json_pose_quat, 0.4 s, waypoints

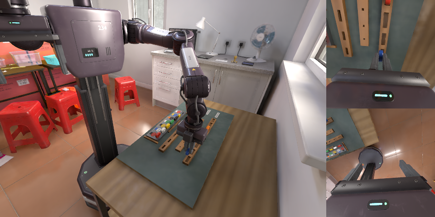R 373 -241 420, 0 0 -100, 0 -100 0, 110. L 584 149 73, 0 0 -100, 97 26 0, 11. Base. Camera 841 -242 536, -64 58 -50, 66 75 3
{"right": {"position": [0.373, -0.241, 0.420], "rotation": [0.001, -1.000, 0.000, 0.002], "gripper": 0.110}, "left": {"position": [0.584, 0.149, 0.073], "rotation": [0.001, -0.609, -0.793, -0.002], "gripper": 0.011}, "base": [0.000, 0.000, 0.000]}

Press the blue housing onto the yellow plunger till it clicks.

{"right": {"position": [0.373, -0.239, 0.421], "rotation": [0.000, -1.000, 0.000, 0.001]}, "left": {"position": [0.462, 0.252, 0.081], "rotation": [0.001, -0.609, -0.793, 0.000], "gripper": 0.000}}
